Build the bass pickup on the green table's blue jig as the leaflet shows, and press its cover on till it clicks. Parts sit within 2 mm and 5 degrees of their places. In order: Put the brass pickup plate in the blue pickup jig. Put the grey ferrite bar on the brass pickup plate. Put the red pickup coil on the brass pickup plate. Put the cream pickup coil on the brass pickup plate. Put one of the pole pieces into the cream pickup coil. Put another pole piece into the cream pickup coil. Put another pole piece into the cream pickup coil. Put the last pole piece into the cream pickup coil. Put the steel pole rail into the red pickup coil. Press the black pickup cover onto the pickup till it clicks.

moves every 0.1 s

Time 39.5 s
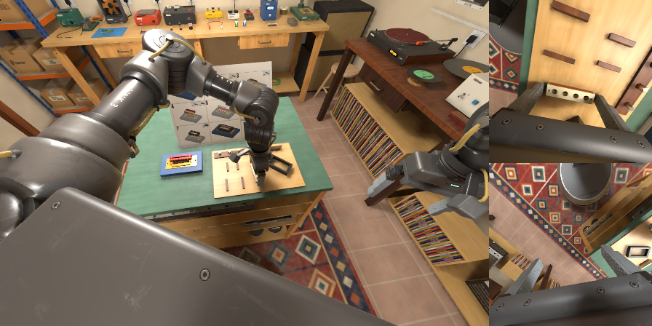C555 R588589290500600500406500535110e640513261 L513642343500600500477500597098e459544353 E521554

L500500500500500500460
L499500500500500500460
L499500500500500500460
L500500500500500500490
L500500500500500500490
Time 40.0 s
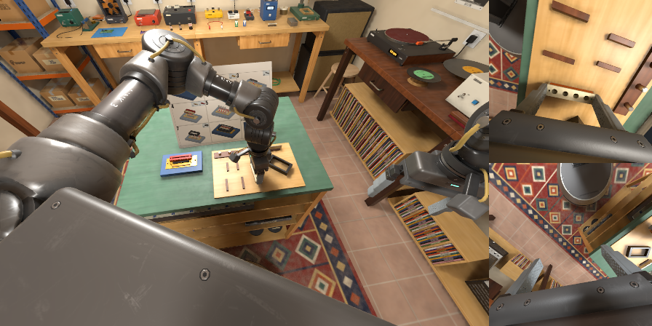C555 R588589290500600500406500535110e640513261 L513642343500600500477500597083e459544353 E521554

L500497499500500500490
L500493499
L498485500500503500500e497486500
L494477501500508500500e493478500
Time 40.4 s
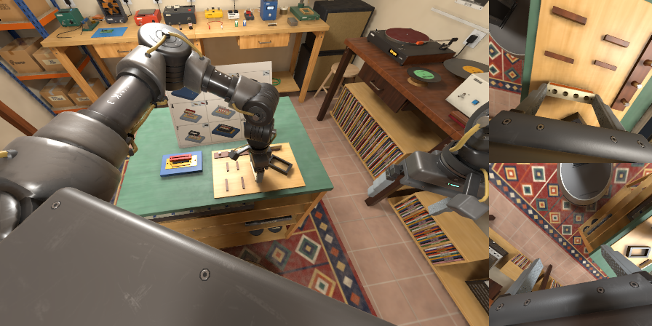C555 R588589290500600500406500535110e640513261 L512638343500600500480500598083e459542352 E521554

L481474502500516500500
L464475504500525500500
L451481506500532500500
L445487507500534501500
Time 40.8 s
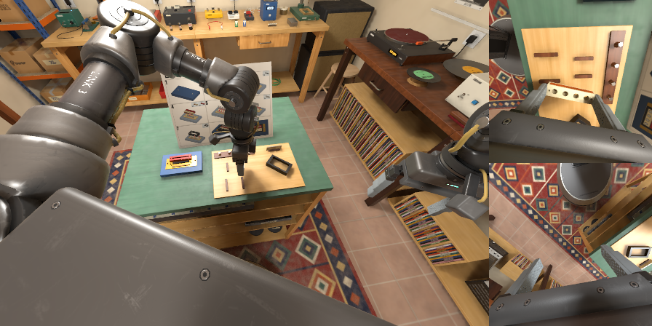C555 R588589290500600500406500535110e640513261 L497629345501600500517500599083e445533353 E521554

L443491507500535501500e445488496
L443494506500535501500e444489493
L443496506500536500500e443492489
L444498506500535500500
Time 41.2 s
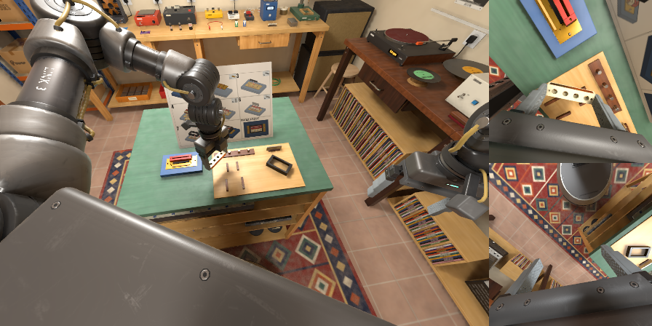C555 R588589290500600500406500535110e640513261 L473627348501600500562500579083e422529350 E521554

L443500507500535501500
L442501507500536501500
L445504506500534500500
L450505506500531500500e454504477
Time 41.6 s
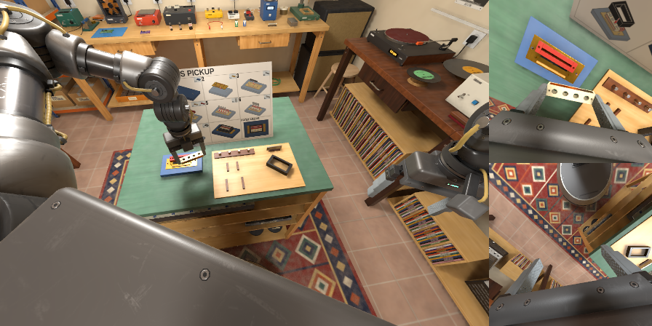C555 R588589290500600500406500535110e640513261 L453628350501600500589500545083e399530342 E521554

L460508505500526500500e465507481
L471511504500521501500e475514487
L482512502501514501500e484516492
L492510501
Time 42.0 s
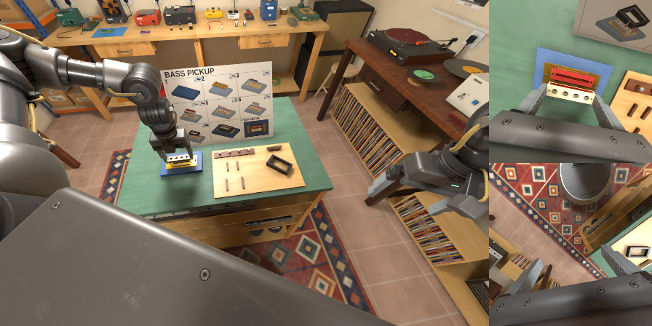C555 R588589290500600500406500535110e640513261 L440632352500600500599500516083e388535336 E521554

L499506501500502500500
L501503500
hold
hold
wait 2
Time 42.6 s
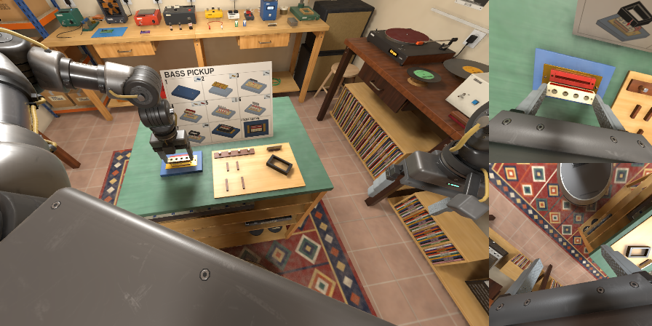C555 R588589290500600500406500535110e640513261 L440633352500600500599500515083e388536336 E521554

L499501499
L499502499
L499503499
L500503500
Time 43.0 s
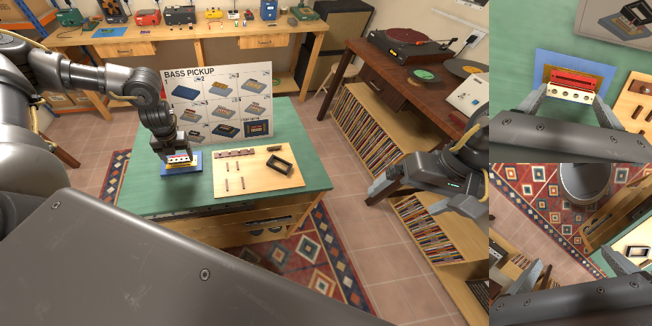C555 R588589290500600500406500535110e640513261 L439634351500600500599500515083e388537336 E521554

L500503500
L500503500
L500503499
L500503499
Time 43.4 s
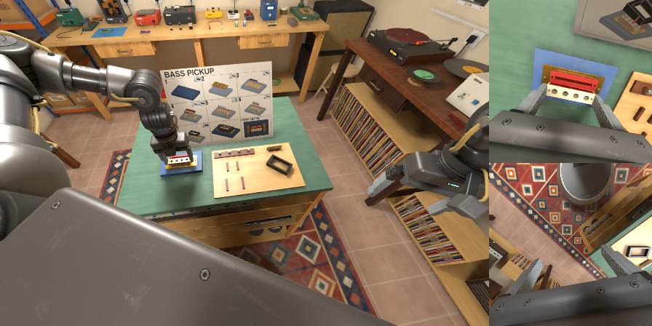C555 R588589290500600500406500535110e640513261 L439636351500600500599500515083e388537336 E521554

hold
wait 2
L500501500
L500503500
L500504500
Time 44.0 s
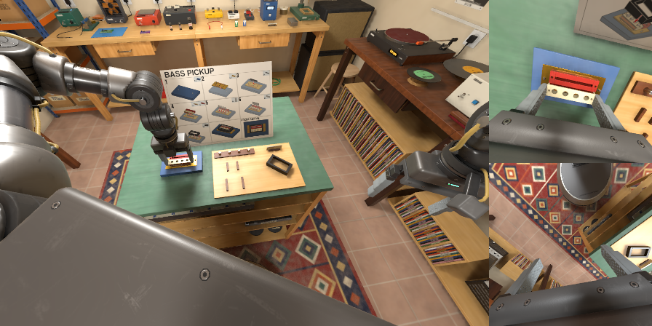C555 R588589290500600500406500535110e640513261 L439636351500600500599500515083e388538336 E521554

L500503500
L500502500
hold
hold
L500500500500499500510
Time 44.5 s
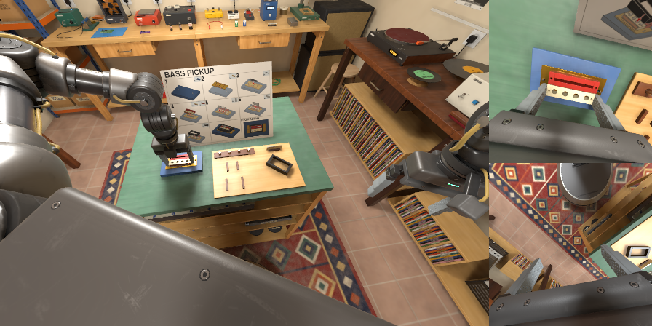C555 R588589290500600500406500535110e640513261 L439637352500600500599500515083e388539337 E521554

L500500500500499500509
hold
hold
L500498499
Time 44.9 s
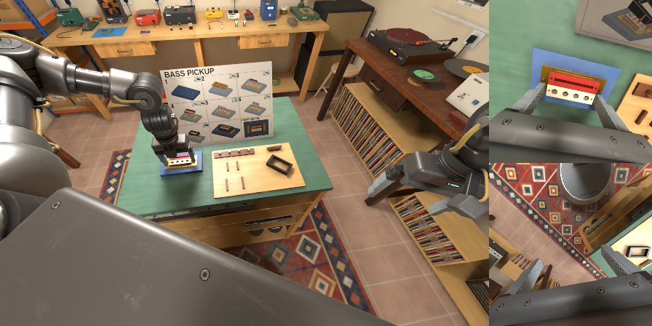C555 R588589290500600500406500535110e640513261 L439637352500600500599500516092e388539336 E521554

L500493499
L500488500
L501484500
L500486500
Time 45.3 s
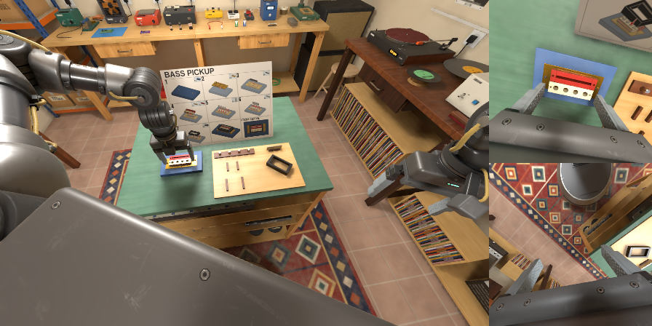C555 R588589290500600500406500535110e640513261 L439634351500600500599500516092e388537336 E521554

hold
hold
hold
L502497501500497500460
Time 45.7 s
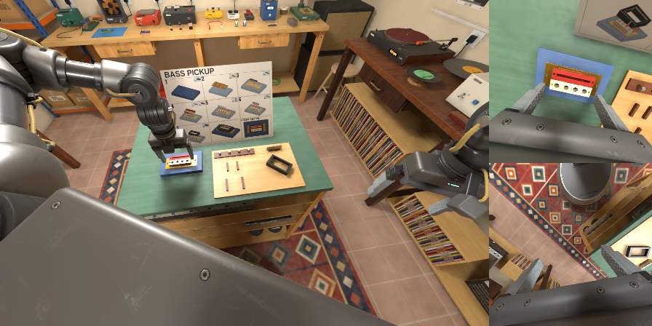C555 R588589290500600500406500535110e640513261 L439632351500600500599500516092e387536335 E521554

L504494501500492500460
L510492503500486500460
L516492506500480500460
L524493509500473500460e521491513
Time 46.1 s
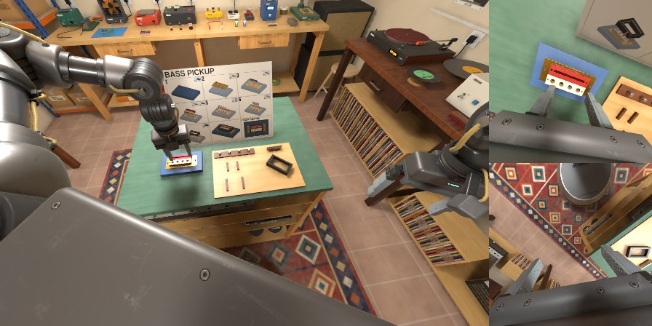C555 R588589290500600500406500535110e640513261 L443629353500600500594500534052e390534337 E521554

L529495511500468500500
L532496512500465500500
L533498512500464500500
L532500512500464500500
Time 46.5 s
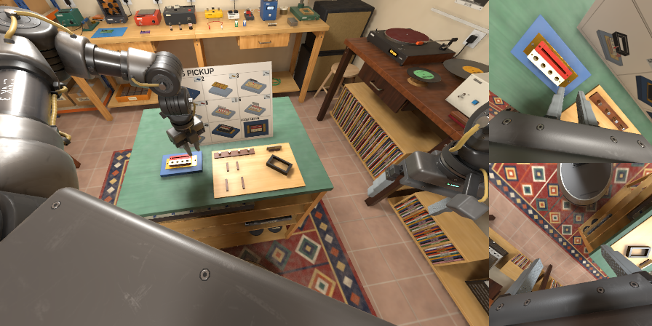C555 R588589290500600500406500535110e640513261 L454627357500600500572500569024e402533344 E521554

L532502512500464500500
L532504512500464500500
L531506512500465500500e531504511
L528509510500467500500e527505509
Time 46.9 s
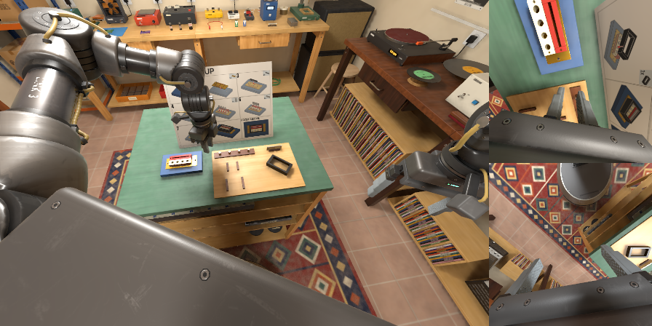C555 R588589290500600500406500535110e640513261 L467628362500600500529501596024e415535349 E521554

L524510508501471499500
L516512506501476500500
L509512504500482500500
L504511502500490500500
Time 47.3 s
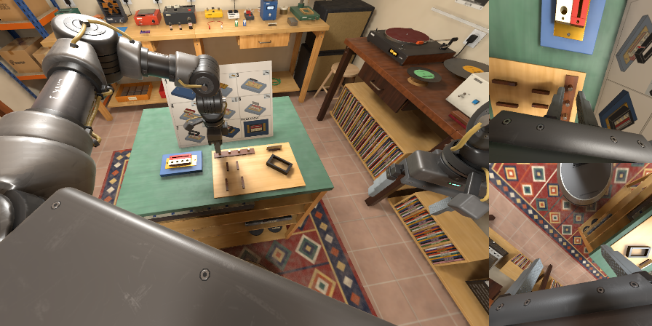C555 R588589290500600500406500535110e640513261 L476633365500600500488500599024e423538352 E521554

L501508500
L500505499
hold
L500500500
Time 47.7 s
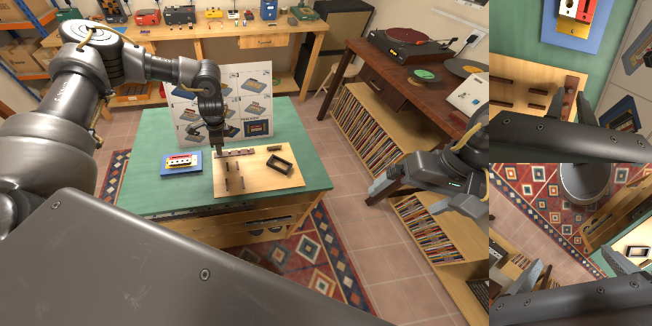C555 R588589290500600500406500535110e640513261 L476636365500600500485500599024e423540352 E521554

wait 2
L500504500
L500508500
L500508500
L500506500
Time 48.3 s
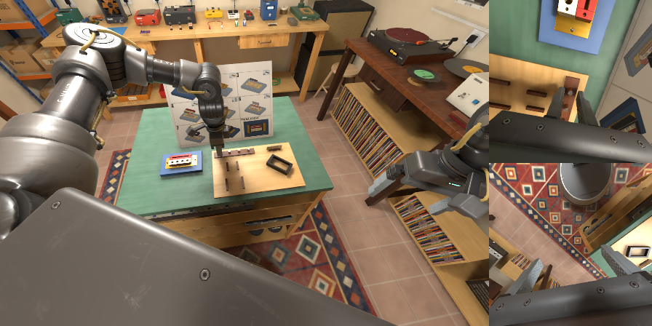C555 R588589290500600500406500535110e640513261 L476638365500600500485500599024e424541352 E521554

hold
hold
hold
L500500500500499500476
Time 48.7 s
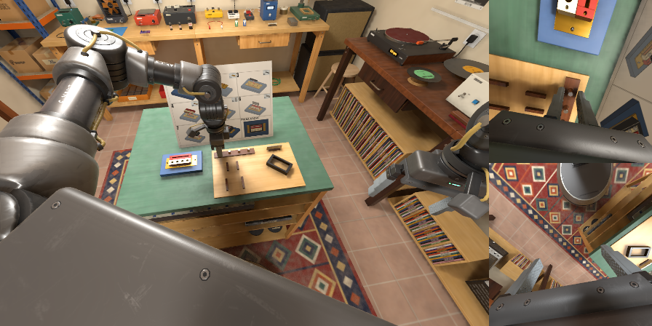C555 R588589290500600500406500535110e640513261 L476639365500600500485500599024e424542352 E521554

hold
hold
hold
L500499500
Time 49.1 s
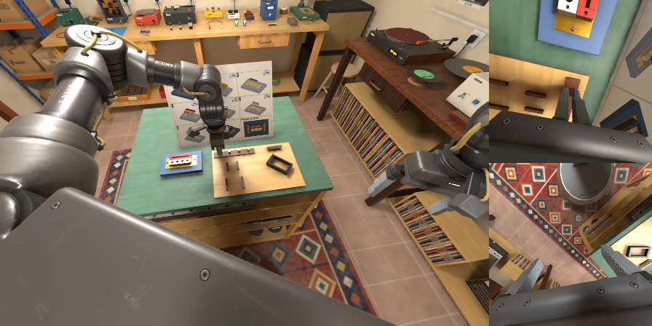C555 R588589290500600500406500535110e640513261 L476639365500600500484500599008e424542352 E521554

L500495500
L500490500
L498481499
L494474497
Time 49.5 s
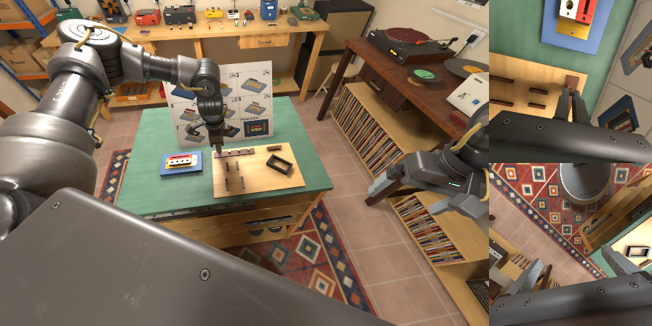C555 R588589290500600500406500535110e640513261 L476635365500600500484500599008e423540352 E521554

L482470492e478479493
L468472486e464479488
L456480482e456480483
L452490480e453485480
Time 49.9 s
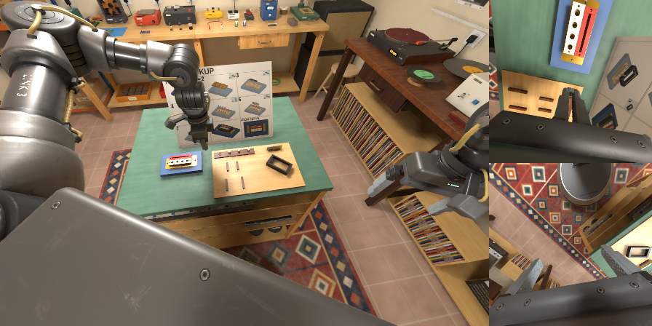C555 R588589290500600500406500535110e640513261 L465624361500600501484499599008e410532347 E521554

L454498481e456493480
L460504483
L472511488
L482515492
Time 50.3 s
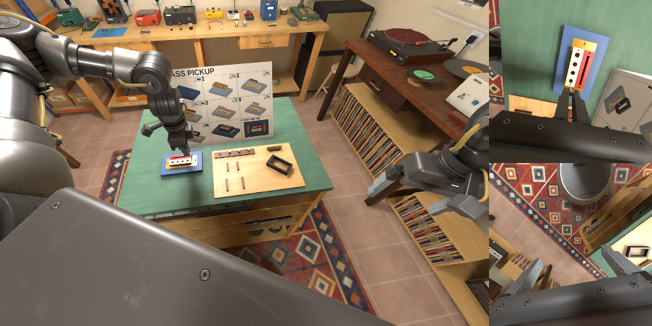C555 R588589290500600500406500535110e640513261 L449626354500600500484500599008e395532340 E521554

L491514496
L497509499
L500505500
hold
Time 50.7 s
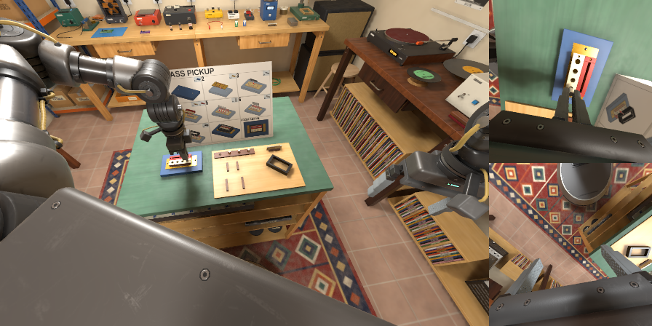C555 R588589290500600500406500535110e640513261 L446630353500600500484500599008e393535339 E521554

hold
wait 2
L501502501
L501504501
L501504501
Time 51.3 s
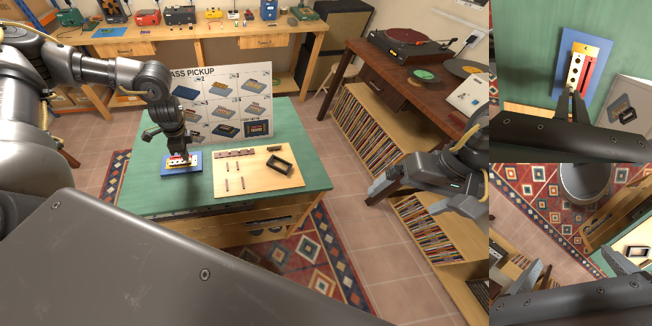C555 R588589290500600500406500535110e640513261 L446631353500600500484500599008e394535340 E521554

L500504500
L500503500
L500503500
L500501500
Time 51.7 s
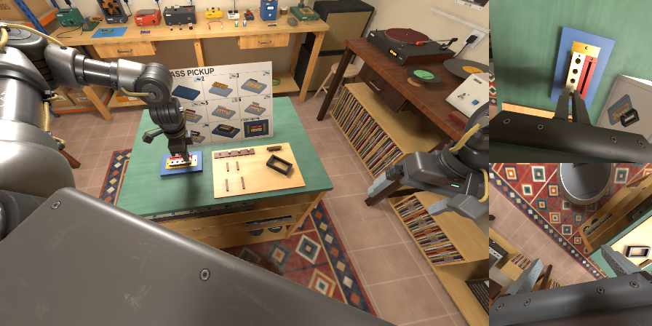C555 R588589290500600500406500535110e640513261 L447632353500600500484500599008e394536340 E521554

hold
hold
L500501500
L500503500
L500506500
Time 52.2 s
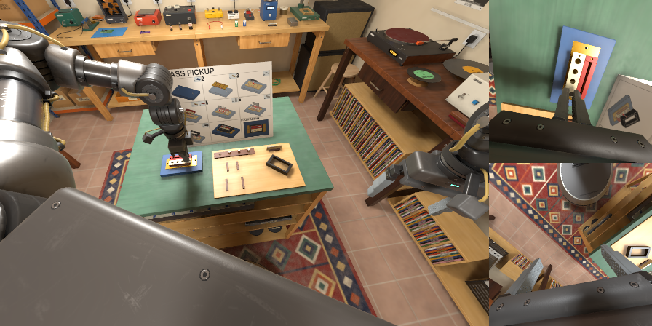C555 R588589290500600500406500535110e640513261 L446633353500600500484500599008e394537340 E521554

L500508499
L500507499
L500504500
hold
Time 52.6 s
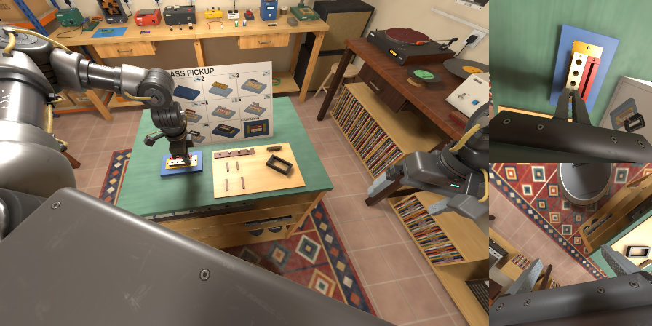C555 R588589290500600500406500535110e640513261 L447636353500600500484500599008e394538340 E521554

hold
hold
L500500500500500500516
hold
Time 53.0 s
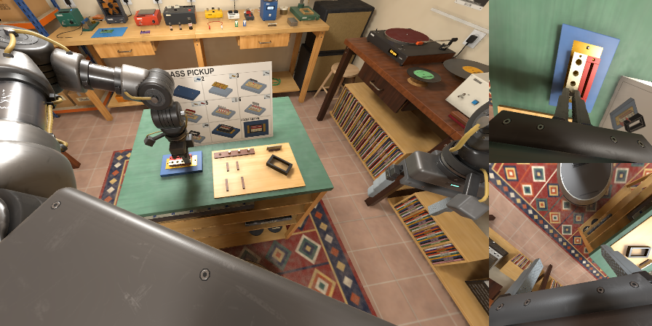C555 R588589290500600500406500535110e640513261 L446636353500600500484500599013e394538340 E521554

hold
hold
L500497500
L501491500
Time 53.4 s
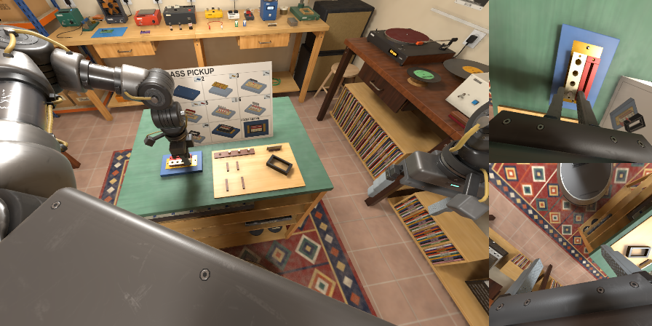C555 R588589290500600500406500535110e640513261 L446635353500600500484500599024e394538340 E521554

L508487502
L519487506
L532489511
L543492515e543491519
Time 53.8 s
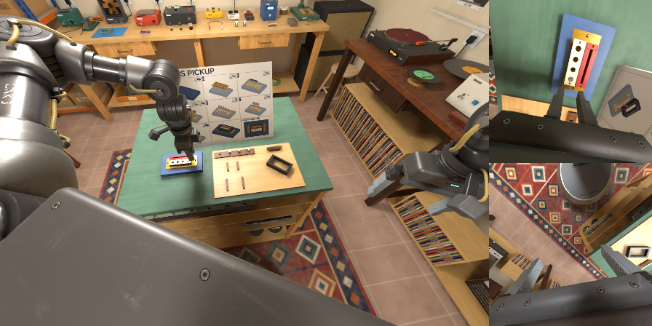C555 R588589290500600500406500535110e640513261 L453630356500600500484500599024e400535343 E521554

L551496517e550492520
L553499518
L549503516
L545505515
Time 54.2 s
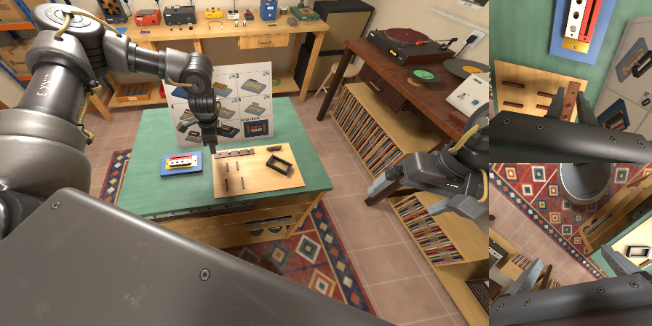C555 R588589290500600500406500535110e640513261 L474630363499600500484500599024e421534351 E521554

L536508512
L527512509
L516513506
L506511503
